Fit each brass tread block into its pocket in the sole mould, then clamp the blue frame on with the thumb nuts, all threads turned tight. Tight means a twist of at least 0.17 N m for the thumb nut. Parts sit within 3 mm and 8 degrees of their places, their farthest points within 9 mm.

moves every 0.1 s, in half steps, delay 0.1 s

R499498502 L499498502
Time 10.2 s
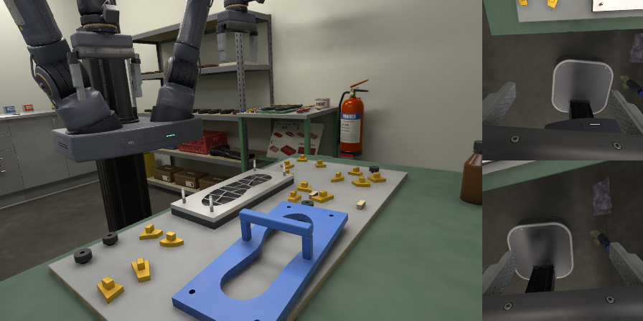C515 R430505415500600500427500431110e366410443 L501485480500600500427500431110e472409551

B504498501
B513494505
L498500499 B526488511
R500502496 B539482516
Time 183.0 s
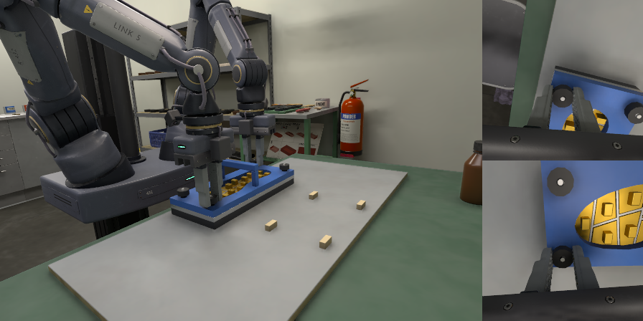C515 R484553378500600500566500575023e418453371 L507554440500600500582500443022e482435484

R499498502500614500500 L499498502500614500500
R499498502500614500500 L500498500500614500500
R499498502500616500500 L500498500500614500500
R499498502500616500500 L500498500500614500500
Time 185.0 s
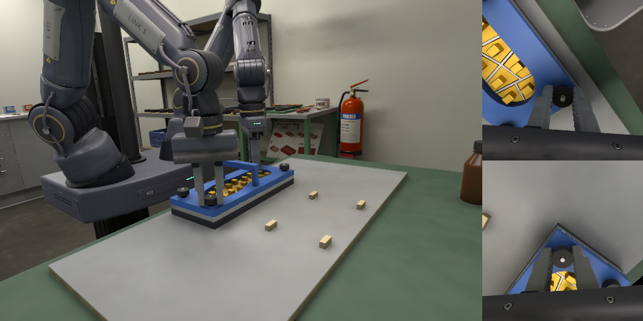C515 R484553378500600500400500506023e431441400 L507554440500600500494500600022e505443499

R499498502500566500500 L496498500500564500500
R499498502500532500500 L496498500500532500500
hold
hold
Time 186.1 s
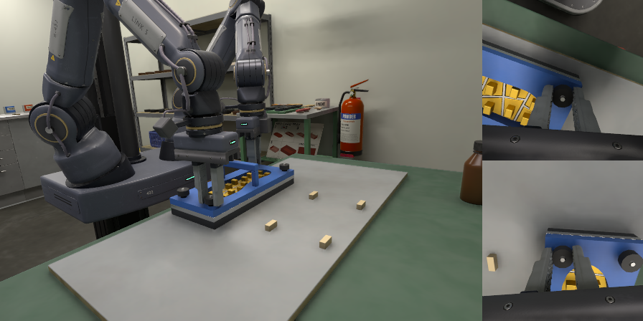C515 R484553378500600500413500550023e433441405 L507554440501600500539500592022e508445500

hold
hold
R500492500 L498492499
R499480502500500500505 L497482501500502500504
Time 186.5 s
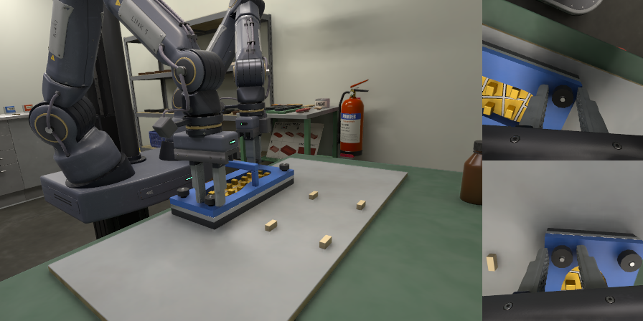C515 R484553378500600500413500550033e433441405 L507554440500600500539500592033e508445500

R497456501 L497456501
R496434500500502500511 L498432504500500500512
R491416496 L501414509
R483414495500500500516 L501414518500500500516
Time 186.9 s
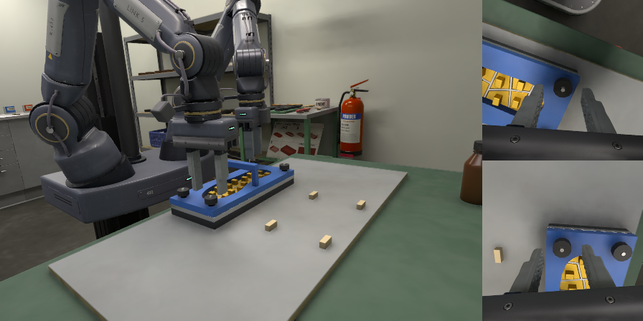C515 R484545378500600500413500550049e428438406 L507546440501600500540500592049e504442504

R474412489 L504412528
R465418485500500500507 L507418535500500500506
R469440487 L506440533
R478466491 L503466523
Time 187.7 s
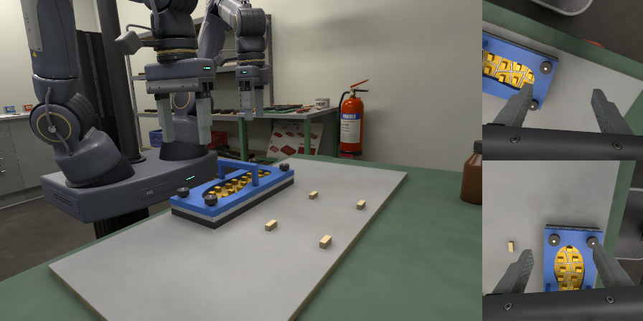C515 R476523374500600500414500550070e412433406 L509524448500600500539500592069e489436519

hold
hold
R497500501
hold
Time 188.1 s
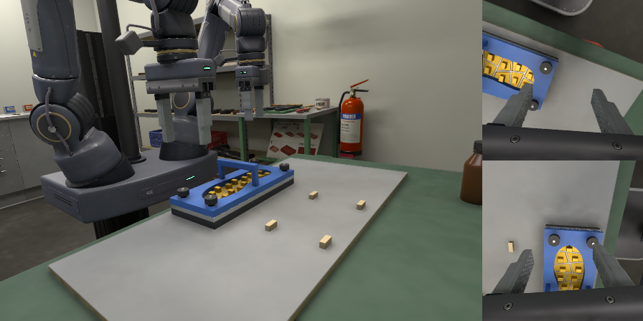C515 R476524374500600500414500550070e412433406 L508524448500600500539500592069e489436518

hold
hold
hold
hold
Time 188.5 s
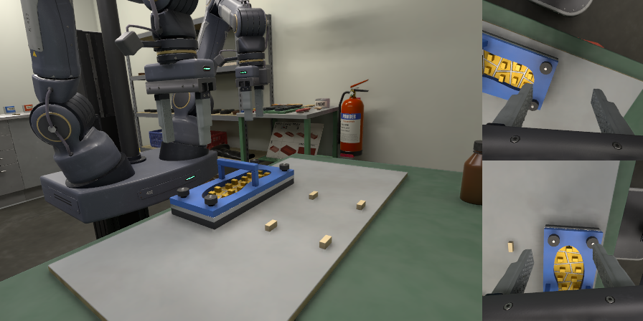C515 R476524375500600500414500550070e412433406 L508524448500600500539500592069e489436518

done
